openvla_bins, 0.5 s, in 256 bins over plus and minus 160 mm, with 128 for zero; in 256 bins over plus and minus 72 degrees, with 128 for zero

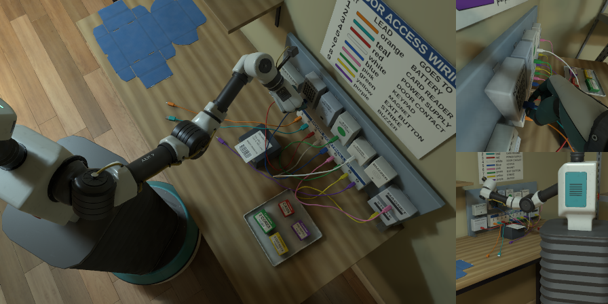R 251 -169 1155, 52 5 85, 42 85 -31, 3, tips 12 34 124, 16 59 125, 7 46 62, -11 43 55, -22 42 51. Base. Camera 1216, -5 -36 -93

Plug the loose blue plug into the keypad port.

128 128 128 128 128 128 29 125 109 134 125 145 134 128 128 128 128 128 128 128 128 128 128 128 128
